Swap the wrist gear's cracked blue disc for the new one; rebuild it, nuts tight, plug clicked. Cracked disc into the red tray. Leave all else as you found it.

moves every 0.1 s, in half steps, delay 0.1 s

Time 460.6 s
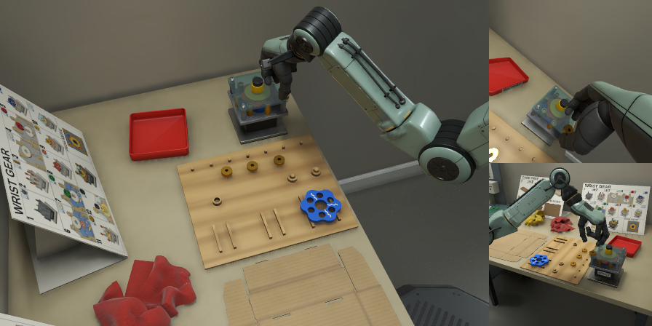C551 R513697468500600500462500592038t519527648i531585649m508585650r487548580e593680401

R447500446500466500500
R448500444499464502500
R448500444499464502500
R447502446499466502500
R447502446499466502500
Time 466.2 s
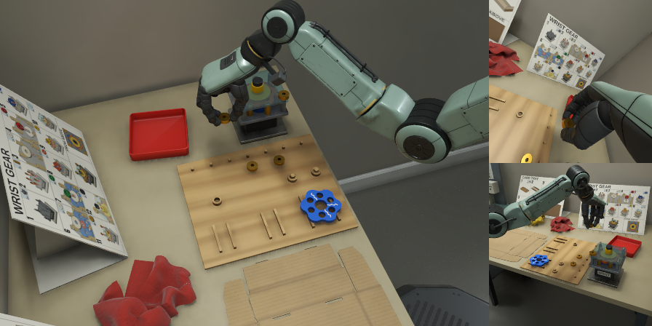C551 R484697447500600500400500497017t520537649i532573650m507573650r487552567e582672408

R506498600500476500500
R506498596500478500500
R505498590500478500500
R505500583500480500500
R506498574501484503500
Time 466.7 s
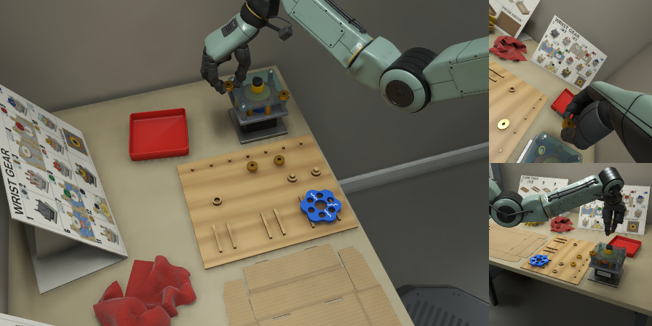C551 R486696473501600500403501474017t519537649i531573650m507573650r487552567e576658427

R505498564501486503500
R503502556502486501500
R502516546503488499500
R501530533500492500500
R501528522500496500500
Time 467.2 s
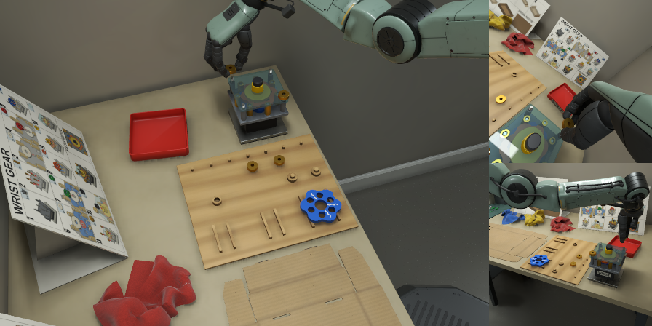C551 R487699489500600500408500462017t519537649i531573650m507573650r487552567e571640442

R502518513
hold
R500500500502500501500t501518495i498491497
Rt501514496i498493497m500493497
hold
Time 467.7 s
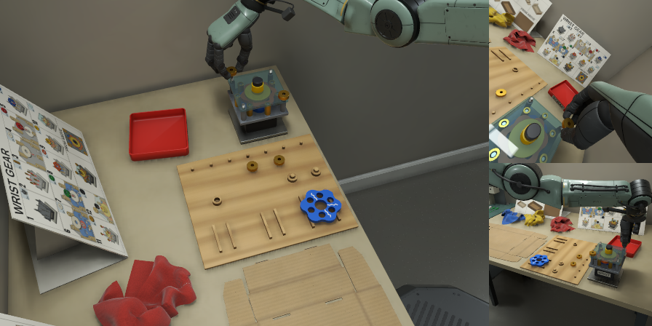C551 R487703492500600500408500461017t519537649i531573650m507573650r487552567e570634445

Ri498493498
R500500500
hold
R500506500
R502514501
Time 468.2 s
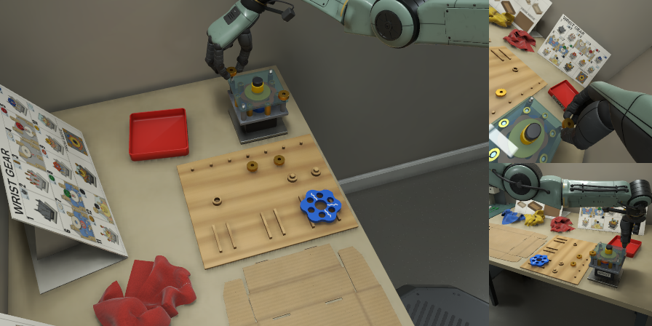C551 R487703492500600500408500461018t519537649i531574650m508573650r487552567e570634445

R502516501
R500512500
R500508500
Rt500515496
Rt500517495i499491497m500492497
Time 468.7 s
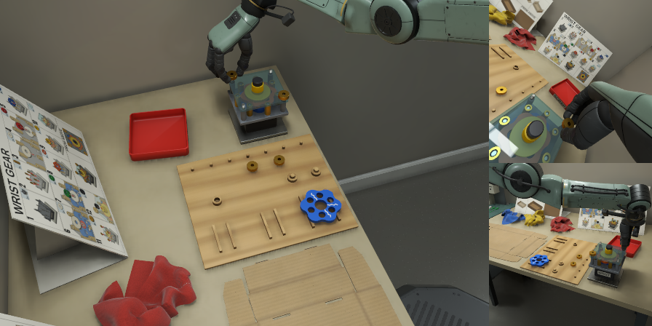C551 R487706492500600500408500461018t520537649i531574650m508573650r487552567e570632446

R500502500t500516495
Rt500517495
Rt501519495i498491497m500491497
Rt501520494i498490497
R499502502500504500500
R499502502500510500500
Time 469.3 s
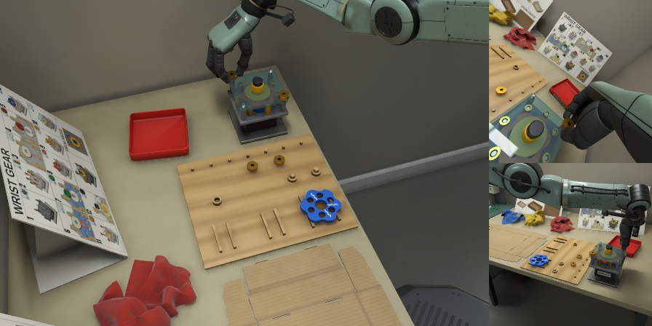C551 R487706492500600500408500461017t520537649i531573650m508573650r487552567e570632446

R499502502500520500500
R499502502500528500500
R499502502500536500500
R499502502500544500500
R499502502500550500500
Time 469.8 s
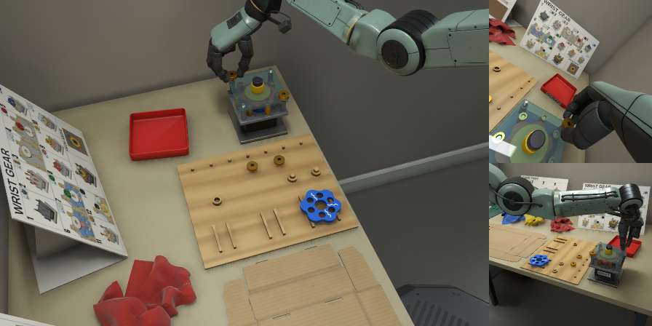C551 R487706492500600499401500485017t520537649i531573650m508573650r487552567e574646440

R499502502500556500500
R499502502503560499500
R499502502503562499500
R499502502500560500500
R499502502500560500500
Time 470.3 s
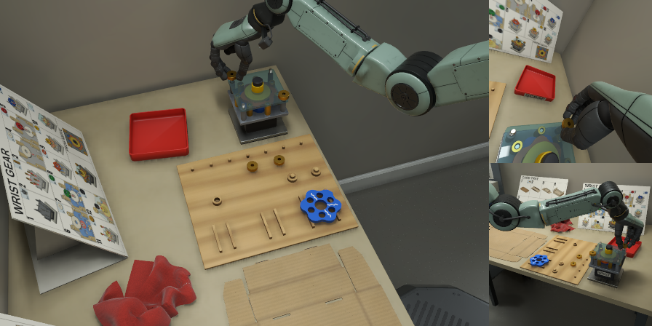C551 R487706491500600500408500539017t519537649i531573650m508573650r487552567e579660427

R499502502501560498500
R499502502501560498500
R499502502503548499500
R499500502503524499500
hold
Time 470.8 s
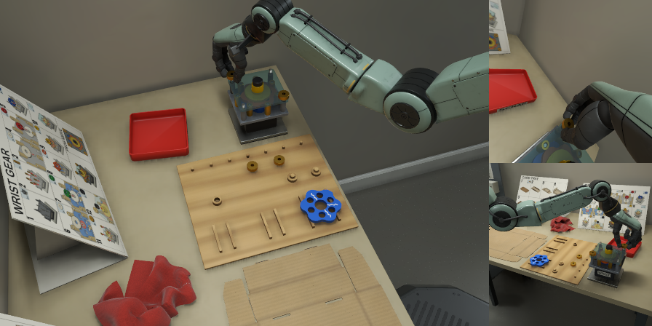C551 R487706491500600500437500578017t519537649i531573650m508573650r487552567e577664420

hold
Rt501516496i499493498m500492497
R499502502t500506499i499497499m500497499
Rt500499500i500501500m500501500
R499502502500494500500
R502502501500472500500i500501500m500501500
R497500501500454500500t500500499i500501500m500501500
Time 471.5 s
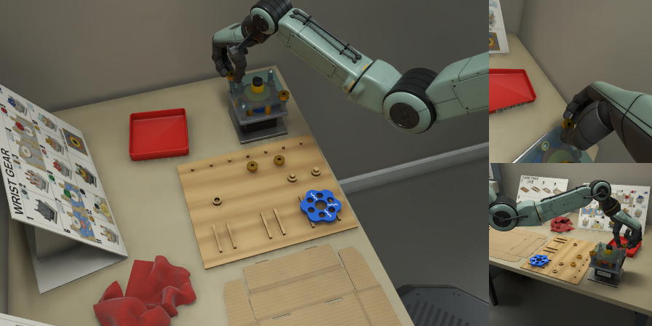C551 R487706492500600500434500575021t519534649i531574650m508574650r487552567e577664419

R484498499499468502500t500498500i500503500m500503500
R469496497499488502500t500495500i500507500m500508500r500499503
R463496503t501497499r500498506
R466498509500500500500m500504500r500499506
R475498517t501506498r500499507
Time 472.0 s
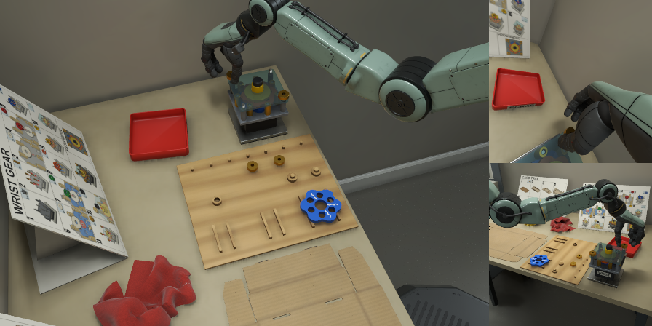C551 R481706492500600500421500561040t520522649i531581650m508582650r487550571e575660423

R484498525t500509499r500499506
R495498530t497511499r500498505
R505498534t494511499r500499503
R517500529t491509498m500500499
R525500527t486508498r500500501
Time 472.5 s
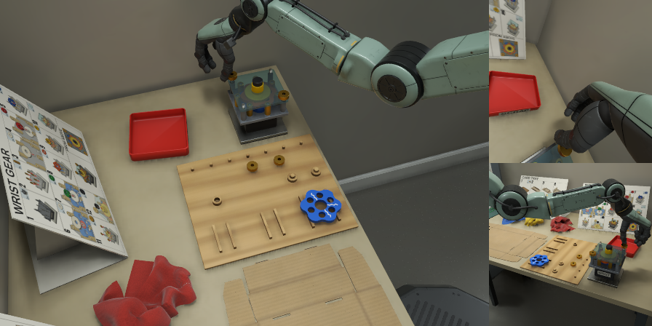C551 R478706496500600499421500561032t530531648i531582650m508582650r487549579e571654427

R534500517t485501500
R535502501t489494501
R524502484t495493501
R514500478t501494501
R502502473t505496502
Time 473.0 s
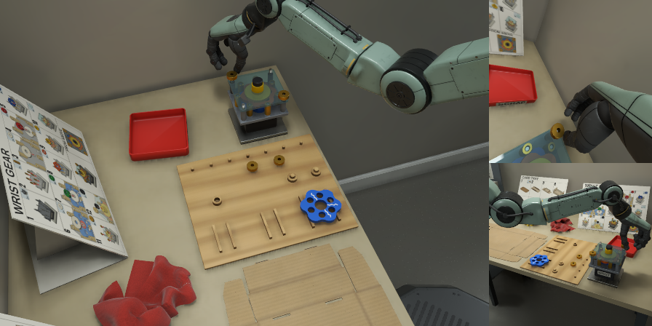C551 R485706498500600500421500561029t512534647i531582650m508582649r487549580e576658427

R495502474t508497502
R485502474t509499501
R475500480t510502500
R469500490t509505500
R470500503t507508499
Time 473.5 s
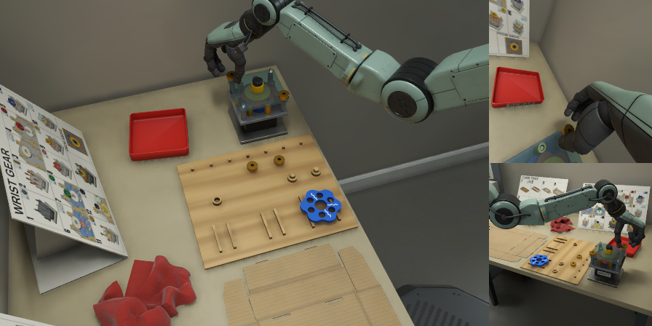C551 R483706492500600500421500561039t520524650i531582650m508582649r487549580e576661423

R476500516t503509499
R485498524t500507499
R496498526t497505499
R505500526t495503499
R515500526t492501499
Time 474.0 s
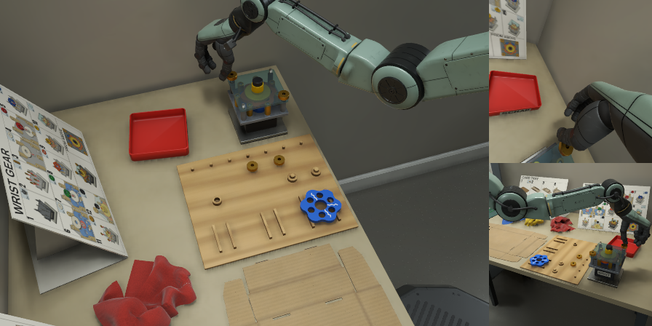C551 R478706496500600500421500561028t527535648i531582650m508582649r487549580e571655426

R522502521t491498500
R529504511t491495501
R532504498t492491502
R527504486t495489502
R521504478t498488502
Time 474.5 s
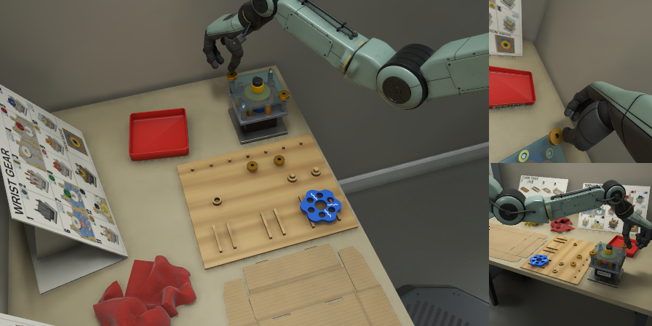C551 R484706499500600500421500561024t516538647i531582650m508582649r487549580e574656428

R510504473t501489502
R499504471t504491502
R486500473t505496501
R479500477t506500500
R476500492t505504500
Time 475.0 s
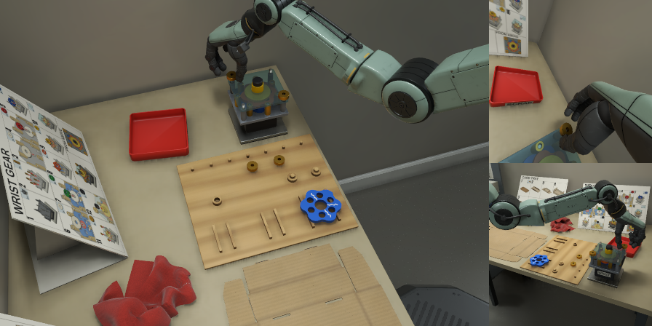C551 R484706492500600500421500561040t516522650i531582650m508582649r487549580e577661423

R475500503t504506499
R477500511t502508499
R482500522t501511499
R492500528t498511498
R502498532t495511498
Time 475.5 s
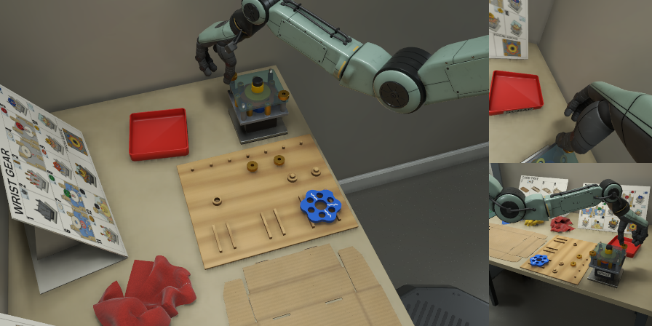C551 R478706494500600500421500561037t526526650i531582650m508582649r487549580e572656425

R514500530t492508498
R524500526t490503499
R529504513t491498500
R531504500t493494501
R525502487t497493502
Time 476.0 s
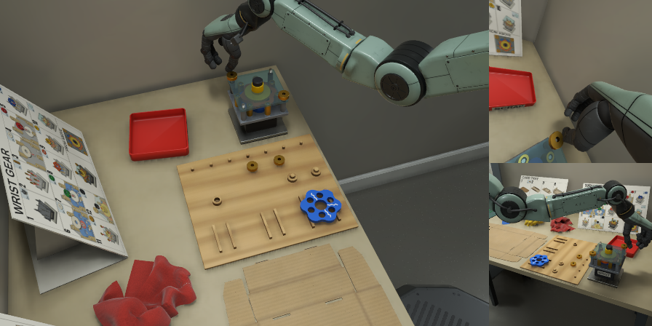C551 R482706500500600500421500561023t517539646i531582650m508582649r487549580e573655428

R520502479t499491502
R510502476t502492502
R499502471t504493502
R486500473t506495502
R479500477t508498501
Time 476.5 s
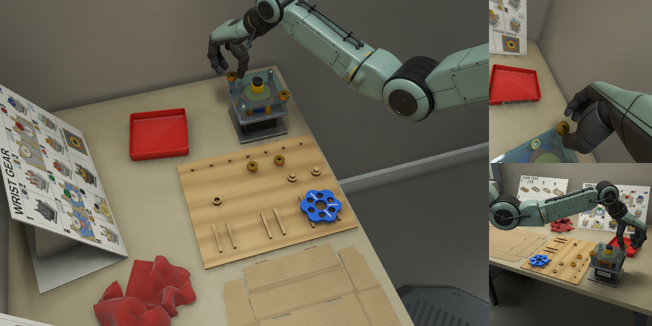C551 R486706494500600500421500561035t512527649i531582650m508582649r487549580e577661424

R472500488t509502500
R471500501t508505499
R474500512t505508499
R478498520t502510499
R489496526t499510499
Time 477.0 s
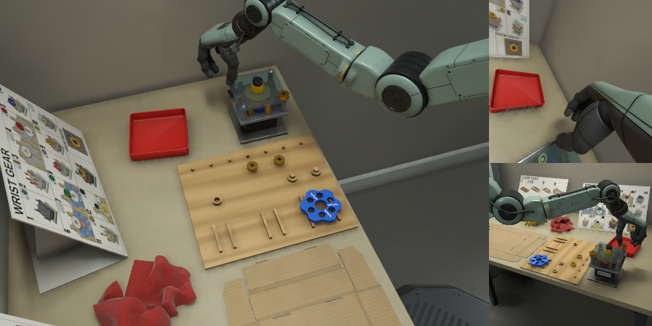C551 R479707493500600500421501561038t525524650i531582650m508582649r487549580e573658424

R498496529t496510498
R510498530t493507498
R521498527t491503499
R527502517t490498500
R529504506t491494501
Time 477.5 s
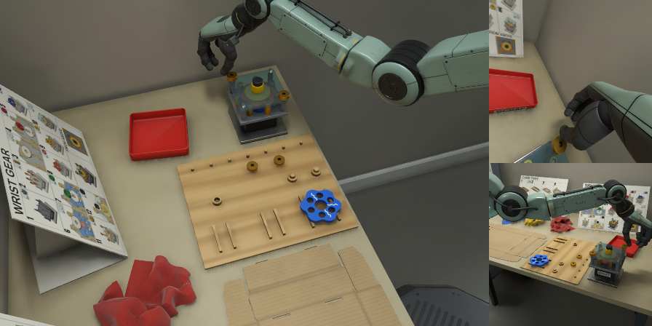C551 R480706499500600500421500561022t523540647i531582650m508582649r487549580e572654428

R519502500t493490502
R508502498t497488502
Rt500489502
Rt502493501
Rt503494502
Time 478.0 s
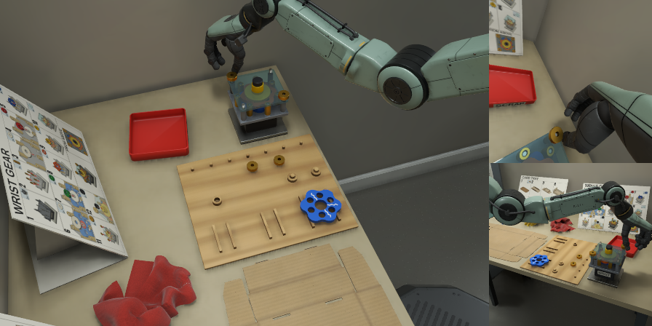C551 R483706499500600500421500561031t514531648i531582650m508582649r487549580e574657428

Rt504495501
Rt505496501
Rt506496501
Rt506497501
R501502494t506497501
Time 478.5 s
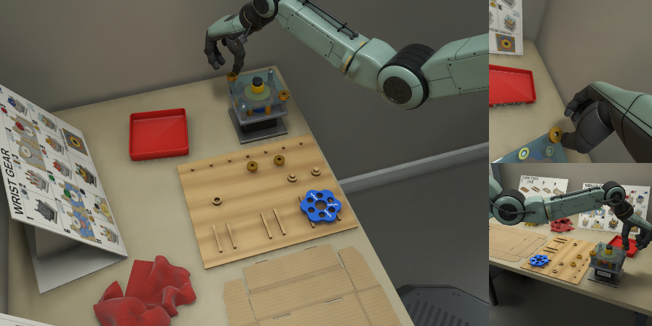C551 R484706500500600500421500561034t516529649i531582650m508582649r487549580e574656428

R509502485t507498501
R512502477
R505500470t508498500
R496500469t508500500
R484498473t507503499
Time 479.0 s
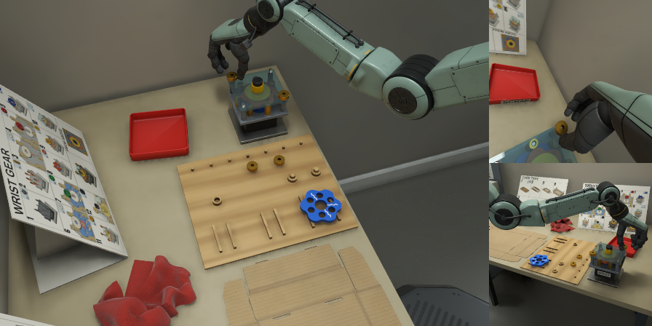C551 R486707495500600500421500561038t519525649i531582650m508582649r487549580e577660425

R474500481t505505499
R471498494t502506499
R475498506t499506499
R479498515t497506500
R485500524t496505500
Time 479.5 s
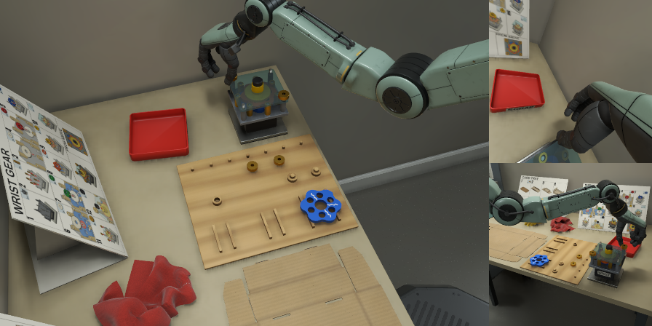C551 R479707492500600500421500561033t526529649i531582650m508582649r487549580e573658424

R495500527t494504500
R508500529t493503499
R519500526t491501499
R529502518t490497500
R534504507t491494501
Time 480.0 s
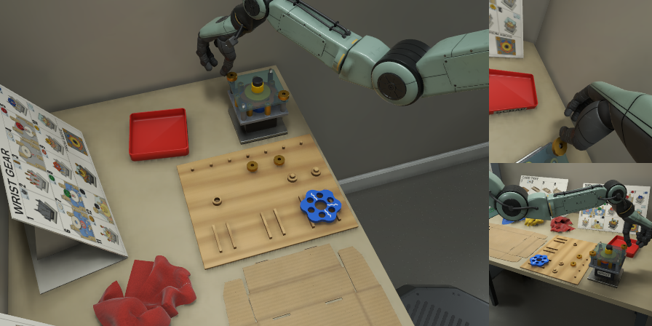C551 R479706499500600500421500561024t522539647i531582650m508582649r487549580e571654428

R530504493t494491501
R524502480t497490502
R515502479t501491501
R506502487t503493501
R499500494t504496501
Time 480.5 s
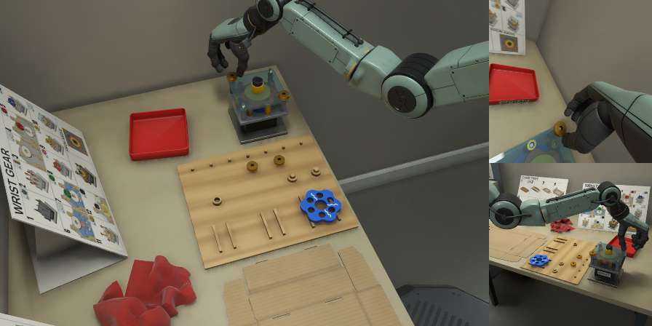C551 R486707496500600500421500561034t514528649i531582650m508582649r487549580e577660426

Rt505499501
R500500500t506501500
Rt506503500
Rt505504500
R496500495t505505500
R493500484t505506499
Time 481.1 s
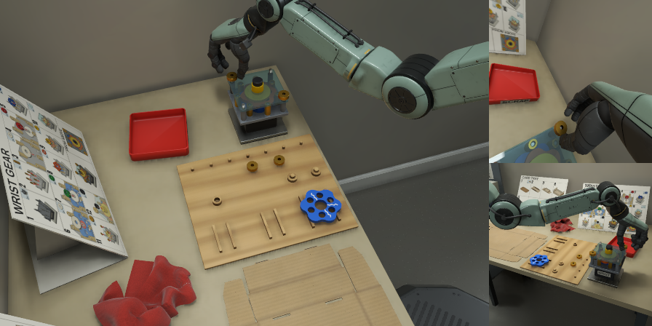C551 R486707496500600500421500561037t517526649i531582650m508582649r487549580e577660425

R487500475t506507499
R479500477t506508499
R471498487t506509499
R469498500t504510499
R473500514t501511498
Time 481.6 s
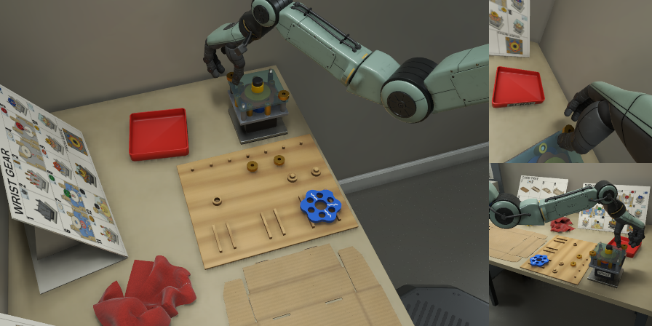C551 R483707492500600500421500561037t522525649i531582650m508582649r487549580e575660423

R481498523t499510498
R492498528t497507498
R503498530t495503499
R515500526t494499500
R523500519t494496501
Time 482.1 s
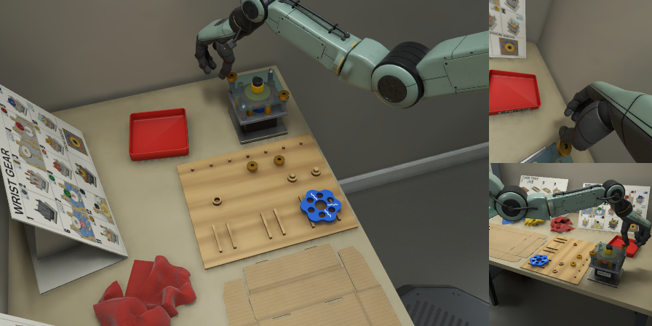C551 R478707497500600500421500561024t524538647i531582650m508582649r487549580e571654427

R528502508t495494502
R528502496t496492502
R523502489t498489502
R514504490t500488502
Rt502488502
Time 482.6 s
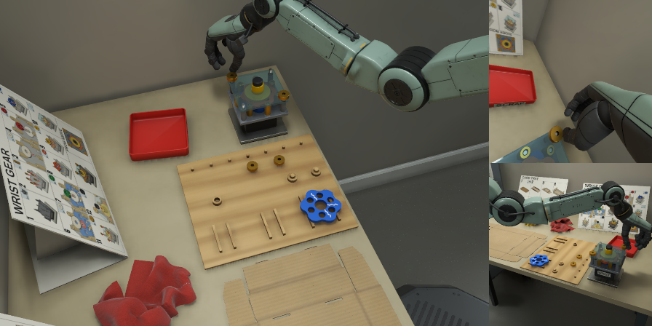C551 R484706499500600500421500561025t516538647i531582650m508582649r487549580e575658427

Rt503490502
Rt505493502
hold
Rt506498501
Rt506500500
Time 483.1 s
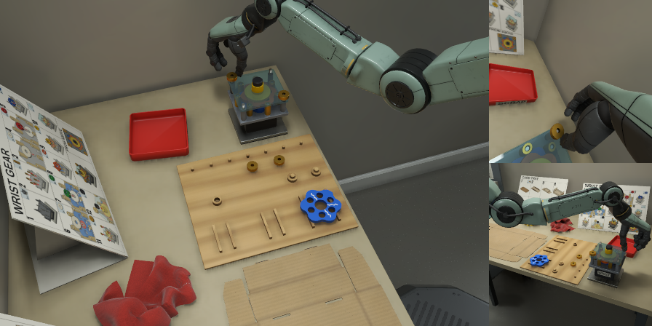C551 R485707499500600500421500561037t516526650i531582650m508582649r487549580e576658427

Rt507501500
Rt507503499
R500500493t507504499
R502500482
R505498477t507504500
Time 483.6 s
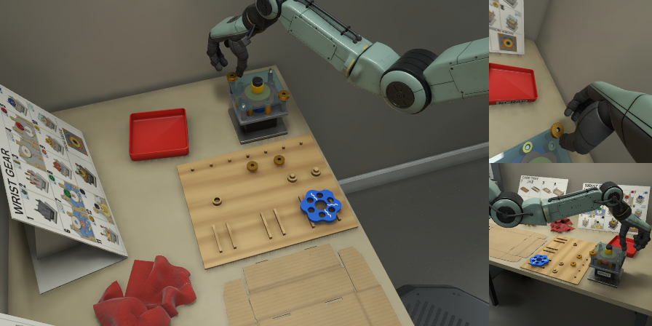C551 R485707498500600500421500561036t518527649i531582650m508582649r487549580e576659427

R508498479t508505500
R509500482
R501502479t504505499
R495502481
Rt499503500
